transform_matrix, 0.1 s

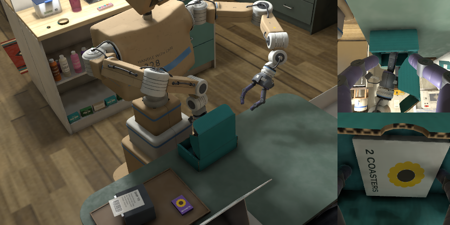R 411 -46 19, 26 -2 -97, 7 100 0, 114, tips 0 -65 146, 0 65 147. L 423 193 130, -5 -72 -69, 100 -7 0, 39, tips 0 28 146, 0 -28 147. Base. Camera 1242 -856 1196, -62 46 -64, 66 75 -9
right matrix: -0.964 0.069 0.256 0.411 0.066 0.998 -0.019 -0.046 -0.257 -0.001 -0.966 0.019; gripper: 0.114; thumb: 0.000 -0.065 0.146; index: 0.000 0.065 0.147
left matrix: 0.046 0.998 -0.053 0.423 0.693 -0.069 -0.717 0.193 -0.719 -0.004 -0.695 0.130; gripper: 0.039; thumb: 0.000 0.028 0.146; index: 0.000 -0.028 0.147
base: 0.000 0.000 0.000

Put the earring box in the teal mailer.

right matrix: -0.964 0.069 0.257 0.408 0.067 0.998 -0.019 -0.045 -0.257 -0.001 -0.966 0.030; thumb: 0.000 -0.066 0.146
left matrix: 0.046 0.998 -0.052 0.423 0.694 -0.069 -0.717 0.193 -0.719 -0.004 -0.695 0.130; thumb: 0.000 0.029 0.146
